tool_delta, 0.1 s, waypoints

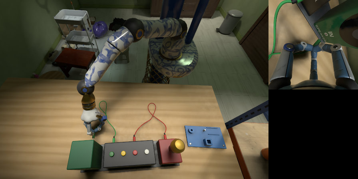R -216 666 168, 2 82 -58, -86 -28 -42, 0, tips 0 -8 133, 4 3 130, -7 7 134. Base. Camera 1516, -1 84 55, 100 1 0

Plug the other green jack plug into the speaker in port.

R501501506499500501512t500518485i483490484m524484475 B500500501
